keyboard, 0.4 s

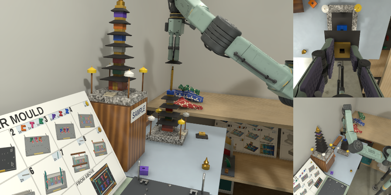R 122 60 1156, 0 100 0, 30 0 95, 27. Base. Camera 427, 1 21 98, 100 -5 0

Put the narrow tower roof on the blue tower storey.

> a1 f4 x10
